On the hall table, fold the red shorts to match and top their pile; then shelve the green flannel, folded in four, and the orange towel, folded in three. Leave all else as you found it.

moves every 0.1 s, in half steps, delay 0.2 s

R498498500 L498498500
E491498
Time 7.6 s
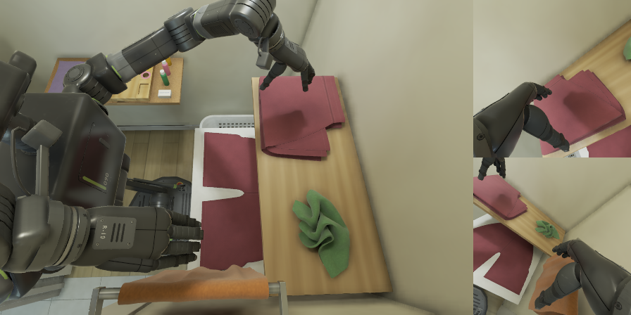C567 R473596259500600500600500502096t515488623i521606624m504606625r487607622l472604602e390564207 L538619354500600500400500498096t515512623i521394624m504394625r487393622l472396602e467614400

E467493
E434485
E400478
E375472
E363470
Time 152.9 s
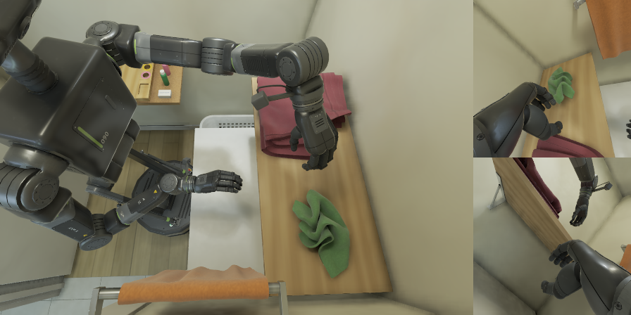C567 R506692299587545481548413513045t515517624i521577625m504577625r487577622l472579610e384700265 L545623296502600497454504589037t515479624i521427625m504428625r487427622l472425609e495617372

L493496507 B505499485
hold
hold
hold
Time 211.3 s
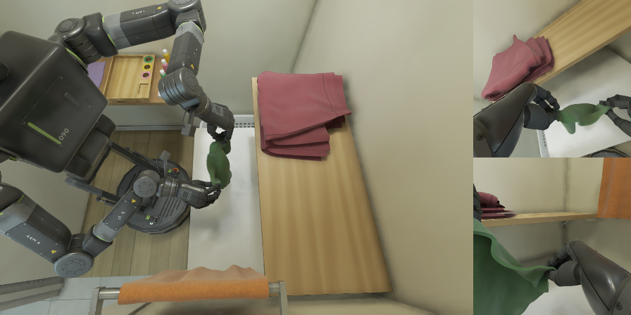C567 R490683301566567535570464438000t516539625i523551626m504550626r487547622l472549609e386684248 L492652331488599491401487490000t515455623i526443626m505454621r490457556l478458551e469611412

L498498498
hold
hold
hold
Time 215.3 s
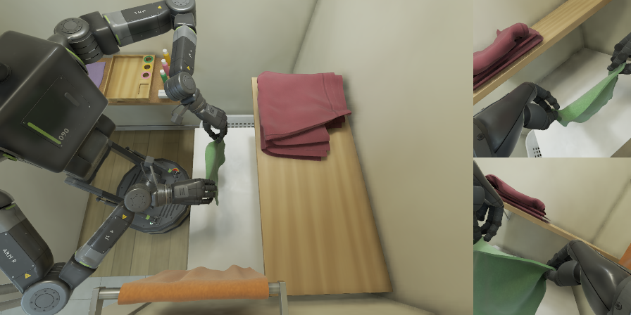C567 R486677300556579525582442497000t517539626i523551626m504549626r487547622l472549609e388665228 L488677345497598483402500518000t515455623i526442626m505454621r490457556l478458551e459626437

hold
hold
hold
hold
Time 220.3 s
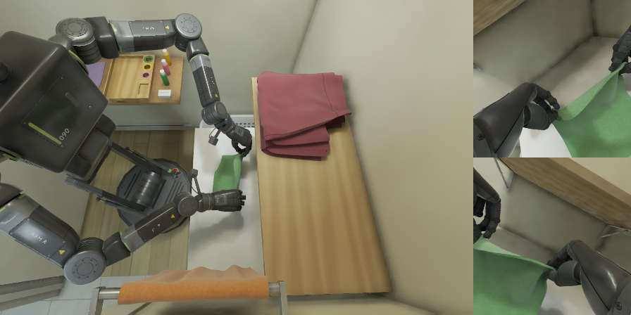C567 R511713301546586523588453498000t517539626i523551626m504549626r487547622l472549609e403672246 L513712346502598483402505519000t515455623i526442626m505454621r490457556l478458551e461639429

R520516501 L520516501
R512510500 L512510500
R506506497 L506504499
hold
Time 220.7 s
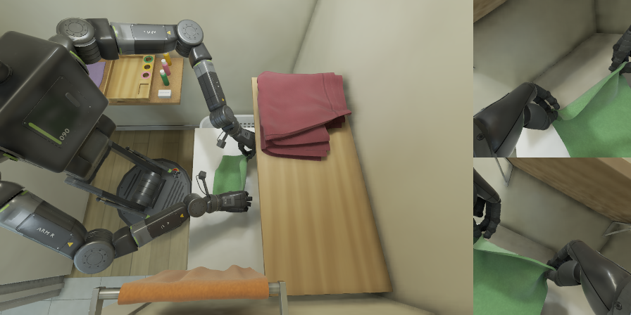C567 R517719301546586523588453497000t517539626i523551626m504549626r487547622l472549609e406673252 L520718346502598483402505519000t515455623i526442626m505454621r490457556l478458551e462642425

L498498498
R496496501
hold
hold
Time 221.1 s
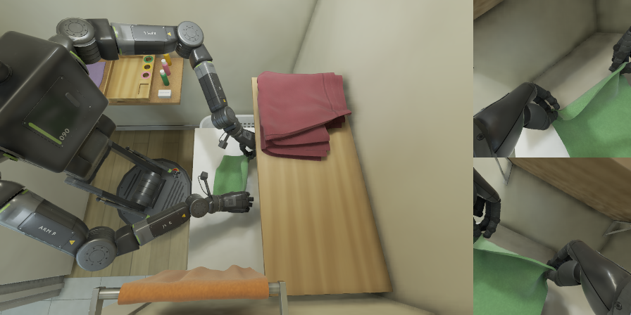C567 R518719301546586523588453497000t517539626i523551626m504549626r487547622l472549609e407673253 L520719346502598483402505519000t515455623i526442626m505454621r490457556l478458551e462643425

hold
hold
R497498496
hold
R497498496
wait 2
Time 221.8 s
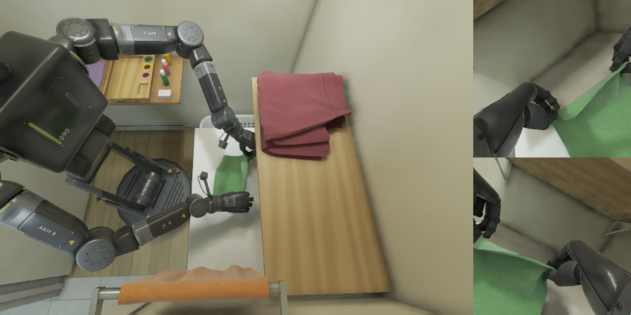C567 R518719300546586523588453497000t517539626i523551626m504549626r487547622l472549609e406673252 L520719346502598483402505519000t515455623i526442626m505454621r490457556l478458551e462643425

R502496500 L502498500
R508496499 L508498499500500498500
R514498502 L514498500
R518498501 L520498499497500496500e505494491
R524498500 L526498499497500496500e506496487
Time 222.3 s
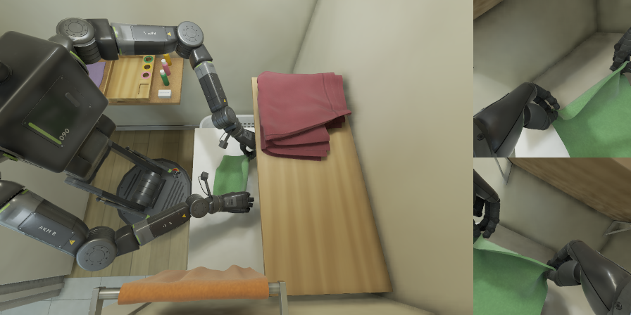C567 R519719300546586523588453497000t517539626i523551626m504549626r487547622l472549609e407673253 L521719346502598483402506518000t515455623i526442626m505454621r490457556l478458551e462643424

R528498499 L528498499499500496500
R526498499 L526498499499500496500
R521498502 L524498500499500496500
R514498500 L518498501499500496500
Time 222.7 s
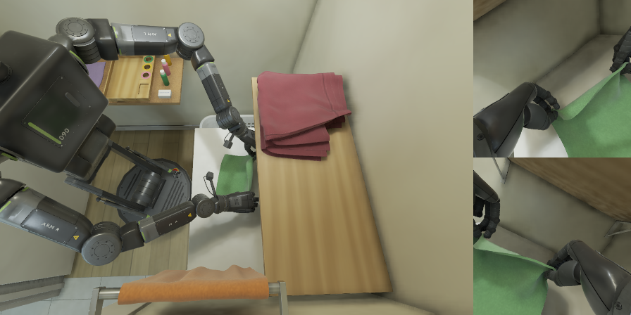C567 R525719300546586523588453497000t517539626i523551626m504549626r487547622l472549609e412670258 L527719346505598481402508518000t515455623i526442626m505454621r490457556l478458551e463642422

R510498500 L512496498
hold
hold
L498498500
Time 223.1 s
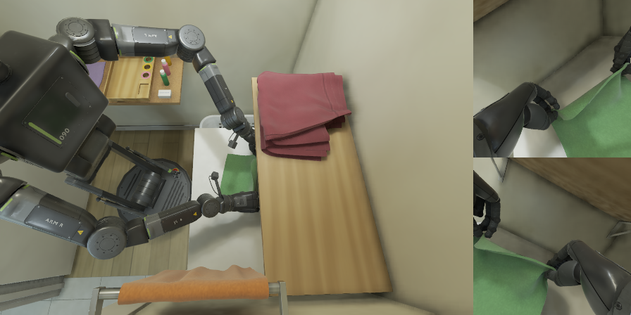C567 R528720301546586523588453497000t517539626i523551626m504549626r487547622l472549609e414669260 L531719346506598481402510519000t515455623i526442626m505454621r490457556l478458551e463643420

hold
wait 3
R498496498500500502500
hold
R498496498
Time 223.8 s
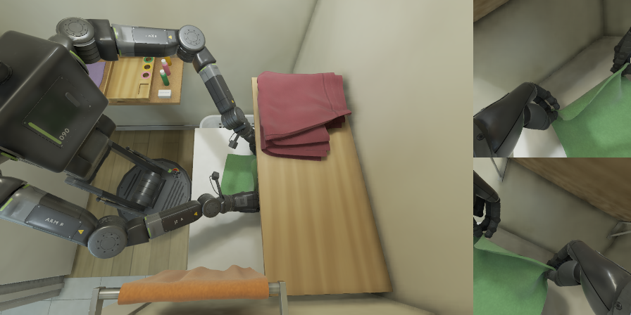C567 R528720301546586523588453497000t517539626i523551626m504549626r487547622l472549609e414669260 L531719346506598481402510518000t515455623i526442626m505454621r490457556l478458551e463643420

hold
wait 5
R492498499500500498500 L494498499500500502500
R484498501499502496500 L489500498501502504500
R474500501499502494500 L484504499501504508500
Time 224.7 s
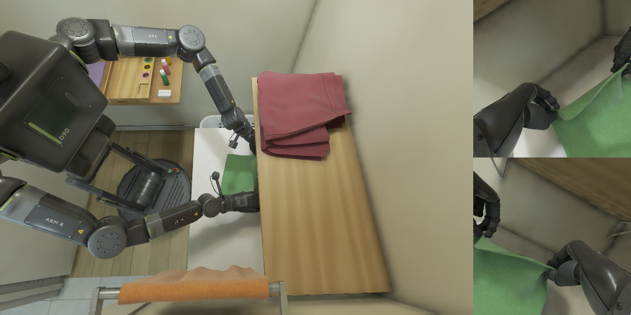C567 R528719301546586523589454497000t517539626i523551626m504549626r487547622l472549609e415668260 L531720346506598481402510518000t515455623i526442626m505454621r490457556l478458551e463643420

R467502500499502494500 L478506500504506510500
R461504499497502492500 L473506499504506511500
R458504501499502492500 L471508499505506515500
R454506502498502490500 L467510500505506515500
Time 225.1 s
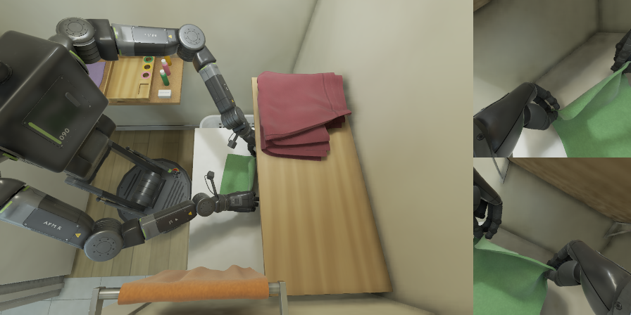C567 R523720301549584522587451497000t517539626i523551626m504549626r487547622l472549609e410673259 L528721346500598482402504521000t515455623i526442626m505454621r490457556l478458551e464642420

R454508504498502490500e453538498 L467510500505506515500
R456510506499502492500 L466508502504506513500e504486499
R456512506499502492500 L466508504506504513500e504488497
R457514508499502492500 L465508506506504513500
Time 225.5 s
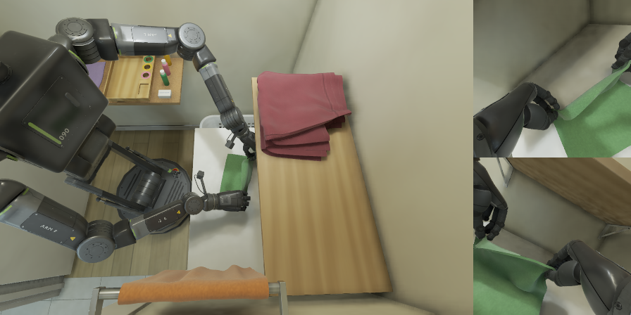C567 R515721302554582519584445496000t517539626i523551626m504549626r487547622l472549609e400681258 L522723347489598485403493525000t515455623i526442626m505454621r490457556l478458551e464641420

R457516509499502492500 L465510506506504513500
R459518511499502492500 L465510508506504513500
R459518511499502492500 L465510506506504511500
R461520509499502494500 L467512506508502509500
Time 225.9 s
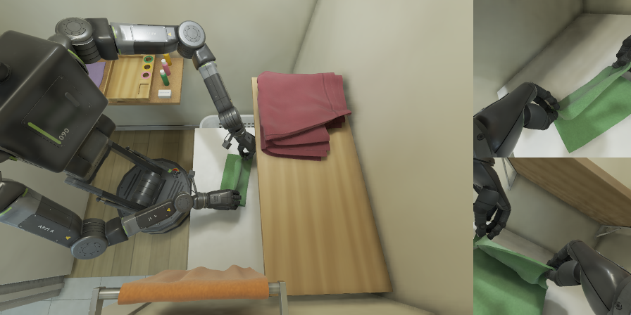C567 R507725303559579518581441495000t517539626i523551626m504549626r487547622l472549609e391688260 L515726348480598490405484527000t515455623i526442626m505454621r490457556l478458551e464639421

R463520506499502496500 L467514506508502509500
R463522506497502496500 L468516505508502509500
R463522508 L469516507508502509500
R467522508499500496500e465518522 L471516507507500507500
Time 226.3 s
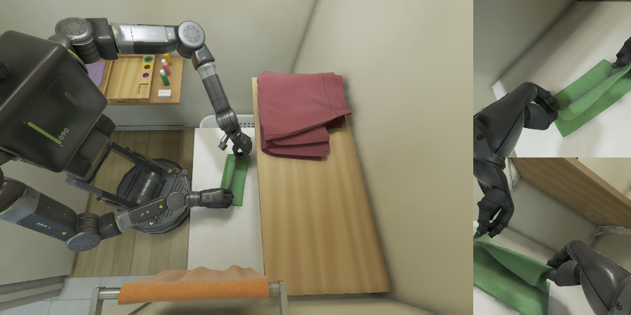C567 R499729305562577516578438495000t516539626i523551626m504549626r487547622l472549609e381694265 L508729350474596495407476528000t515456623i526442626m505454621r490457556l478458551e464639421

R472518505e471514519 L476512504505500505500
R480516501500502498500e477510518 L482510503505500503500
R486510502e485508517 L488506502503502504500
Re492504510 L492502501
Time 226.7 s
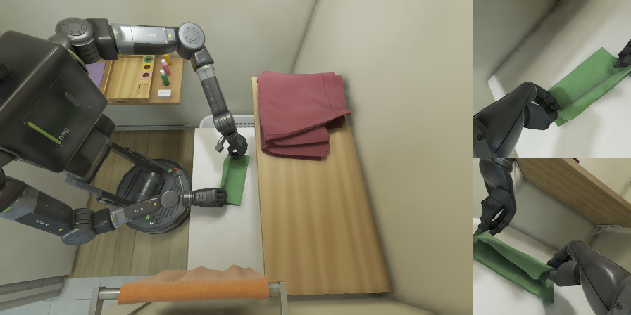C567 R493734307563576515577437495000t516539626i523551626m504549626r487547622l472549609e373698270 L503732352469595499408470527000t515456623i526442626m505454621r490457556l478458551e464641421

R494500501
hold
L498498498
R498498498
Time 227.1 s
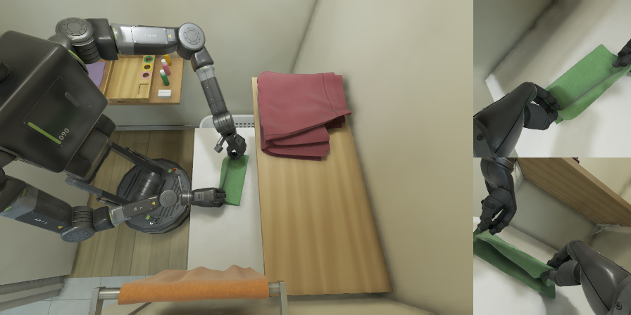C567 R492735307564576515577436495000t516539626i523551626m504549626r487547622l472549609e372699272 L502733352468595500409469528000t515456623i526442626m505454621r490457556l478458551e464641421

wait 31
R496498499 L496496499 B501500500
R492498499 L492496501 B503500500
R486498500 L486498502 B506501500
R480498501 L480500503e499494506 B508501500
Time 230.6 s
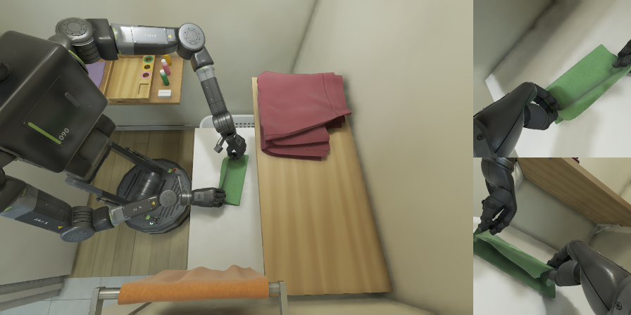C567 R492735307564576515577436495000t516539626i523551626m504549626r487547622l472549609e372699271 L502733352468595500409469528000t515456623i526442626m505454621r490457556l478458551e464641421

R476498504 L476500502 B511502500
R474498504 L474498502 B513502500
R470498505 L470498503 B515502500
R468498503 L468498505 B515502500
